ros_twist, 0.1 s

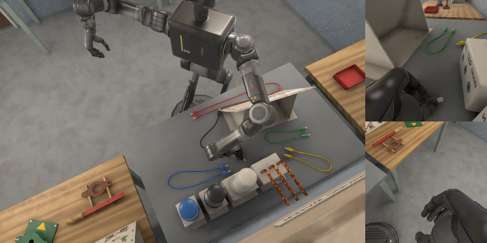R 277 -410 1202, -22 42 -88, 84 -38 -39, 28, tips 15 25 124, 21 69 125, 4 68 125, -12 69 122, -28 71 110. L 365 426 854, 7 56 -82, 99 -12 0, 2, tips 16 -35 124, 16 -59 126, 6 -44 67, -10 -40 59, -21 -39 54. Base. Camera 777 372 2089, -34 -24 -91, -47 88 -6

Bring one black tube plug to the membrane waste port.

right_twist: {linear: {x: 0.005, y: 0.003, z: 0.000}, angular: {x: 0.00, y: 0.00, z: 0.00}}
right_gripper: {position: 0.028}
right_thumb: {thumb_x: 0.000, thumb_y: 0.000, thumb_z: 0.000}
right_index: {index_x: 0.000, index_y: 0.000, index_z: 0.000}
right_middle: {middle_x: 0.000, middle_y: 0.000, middle_z: 0.000}
right_ring: {ring_x: 0.000, ring_y: 0.000, ring_z: 0.000}
right_little: {little_x: 0.000, little_y: 0.000, little_z: 0.000}
left_twist: {linear: {x: 0.011, y: 0.001, z: 0.109}, angular: {x: 0.00, y: 0.00, z: 0.00}}
left_gripper: {position: 0.000}
left_thumb: {thumb_x: 0.000, thumb_y: 0.000, thumb_z: 0.000}
left_index: {index_x: 0.000, index_y: 0.000, index_z: 0.000}
left_middle: {middle_x: 0.000, middle_y: 0.000, middle_z: 0.000}
left_ring: {ring_x: 0.000, ring_y: 0.000, ring_z: 0.000}
left_little: {little_x: 0.000, little_y: 0.000, little_z: 0.000}
cmd_vel: {linear: {x: 0.000, y: 0.000}, angular: {z: 0.00}}
